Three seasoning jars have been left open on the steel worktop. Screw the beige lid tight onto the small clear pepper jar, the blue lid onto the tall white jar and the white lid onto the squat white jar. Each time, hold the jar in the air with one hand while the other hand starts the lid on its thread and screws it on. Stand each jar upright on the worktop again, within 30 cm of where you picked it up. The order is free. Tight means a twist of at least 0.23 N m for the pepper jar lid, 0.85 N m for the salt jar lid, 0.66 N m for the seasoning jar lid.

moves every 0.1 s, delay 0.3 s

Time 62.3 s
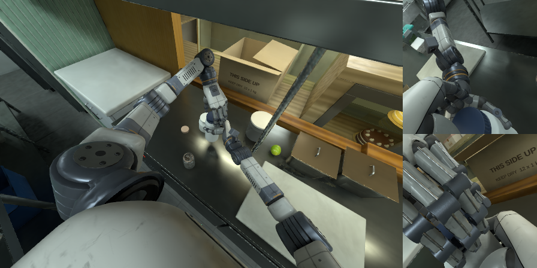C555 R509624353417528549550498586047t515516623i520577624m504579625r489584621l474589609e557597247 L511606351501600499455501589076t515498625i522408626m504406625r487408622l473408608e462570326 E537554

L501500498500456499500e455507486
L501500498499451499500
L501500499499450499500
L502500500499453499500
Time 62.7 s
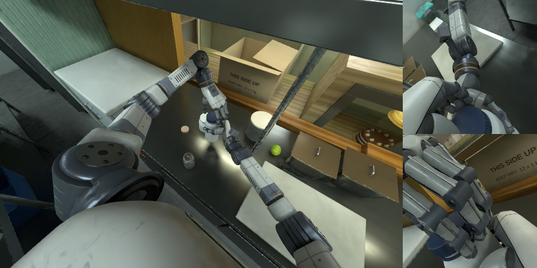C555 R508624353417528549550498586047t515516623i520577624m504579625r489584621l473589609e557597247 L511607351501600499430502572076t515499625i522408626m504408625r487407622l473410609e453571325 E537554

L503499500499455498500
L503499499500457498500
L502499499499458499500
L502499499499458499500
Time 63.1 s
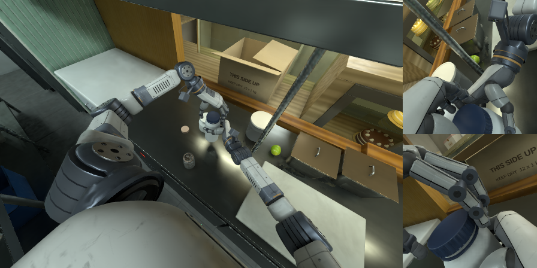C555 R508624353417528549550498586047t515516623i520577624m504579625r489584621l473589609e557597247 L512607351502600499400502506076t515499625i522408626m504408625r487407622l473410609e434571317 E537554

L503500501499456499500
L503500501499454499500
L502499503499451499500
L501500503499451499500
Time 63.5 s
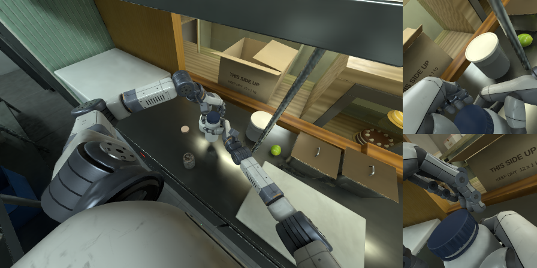C555 R508624353417528549550498586047t515516623i520577624m504579625r489584621l473589609e557597247 L513607350504600501416504445076t515499625i522408626m504408625r487407622l473410609e427568314 E537554

L501500502500457500500
L500500501500467500500
L500500501500481500500
hold
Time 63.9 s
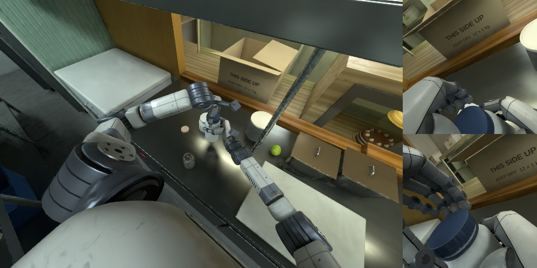C555 R508624353417528549550498586047t515516623i520577624m504579625r489584621l473589609e557597247 L513607351505600502473504404076t515499625i522408626m504408625r487407622l473410609e439579315 E537554

L500500500499499501500
hold
hold
Lt500496500i499504500m500505500r500504500l499504501
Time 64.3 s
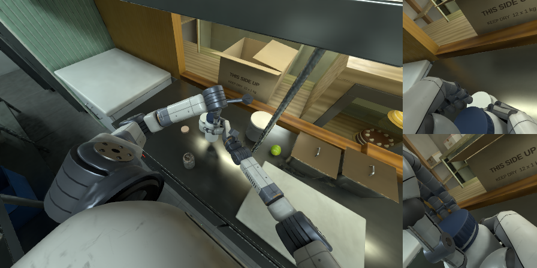C555 R508624353417528549550498586047t515516623i520577624m504579625r489584621l473589609e557597247 L513607352505600504505504400076t515499625i522408626m504408625r487407622l473410609e449584316 E537554

hold
Lm500505500r500505500l499503500
Lt500496500i500503500m500505500r500505500l499499499
Li500504500m500505500r500505500l499497498
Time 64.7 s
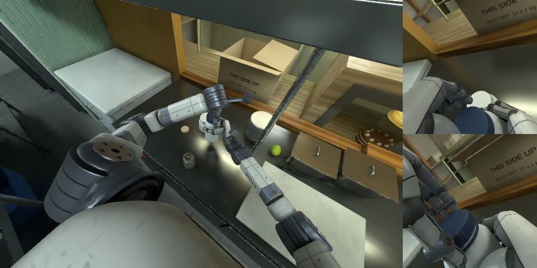C555 R508624353417528549550498586047t515516623i520577624m504579625r489584621l473589609e557597247 L513607352504600503505503400072t515497625i521410626m504411625r487409622l473413610e449584316 E537554

Lt500496500m500505500r500505500l499497498
Lt500496500i500504500m500505500r500505500l499492498
Lt500496500i500504500m500505500r500505500
Lt500496500i500504500m501500500r500505500
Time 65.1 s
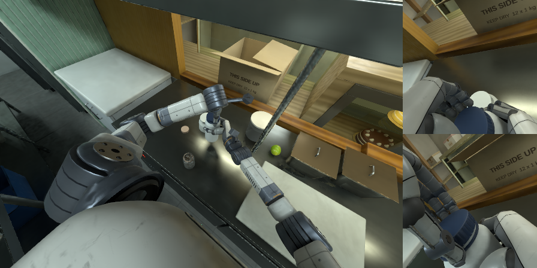C555 R508624353417528549550498586047t515516623i520577624m504579625r489584621l473589609e557597247 L513607352504600503505503400062t515493625i521415626m504417625r487415622l473417611e449584316 E537554

Lt500496500i500504500m500499500r500505500
Lt500501500i500505500r500505500
Lt500493499i500504499m500503499r500502500
Lt502468493i500516497m500510498l500501500
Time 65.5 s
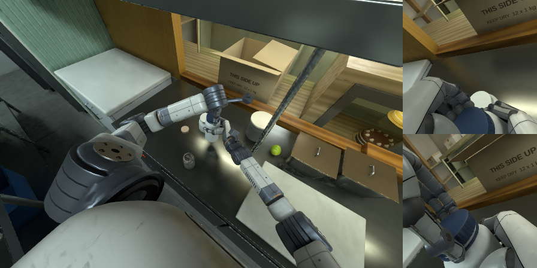C555 R508624353417528549550498586047t515516623i520577624m504579625r489584621l473589609e557597247 L513607352504600503505503400055t515489625i521419626m504419626r487422622l472410609e449584316 E537554

Lt505447480i500527493m500516496l500503501
L500500499500502500500t507441472i499533490m500518495l500503501
L500500500501513500500t507441471i499536489m501522494r500501500l500503501
L499500500501527500500t507442472i499537489m501523494r500503500l500501500e469485499
L498500500501542500500
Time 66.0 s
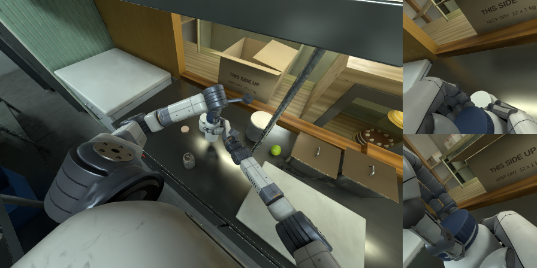C555 R508624353417528549550498586047t515516623i520577624m504579625r489584621l473589609e557597247 L513607352504600503505503400051t515486624i521421625m504419625r487425622l472411609e449584316 E537554

L498500499501551501500t506442471
L499500498501552501500r501509498l500501500
L499500499501547500500e474463500
L499500499501543499500e486463505
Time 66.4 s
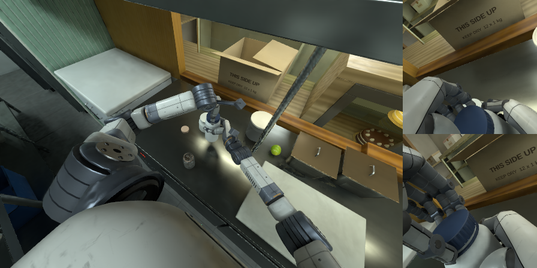C555 R509624353417529549550499586047t515516623i520577624m504579625r489584621l473589609e557597247 L513607351504600502468504405049t516484624i523421625m504419625r487426622l472413610e438578316 E537554

L498500500500539500500i497537488l500502500
L498501501500538500500
L498501500501538500500
Rt504555477m500480493r500489499l500501500 L498501500501537501500
